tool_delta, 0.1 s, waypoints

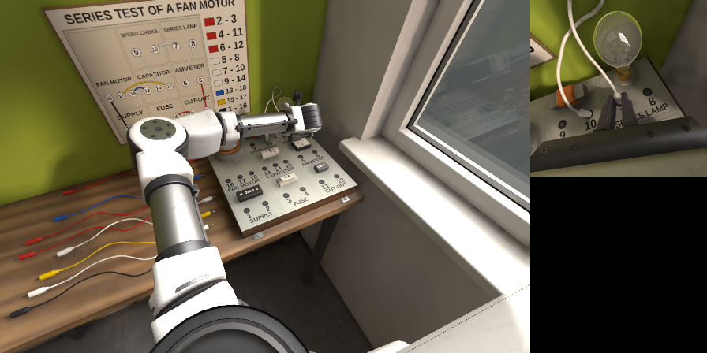R 65 502 672, -19 69 70, 96 0 26, 11. Base. Camera 567, 0 74 68, 100 0 0

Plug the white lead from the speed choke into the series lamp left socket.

R483501514500499500489 B500500500
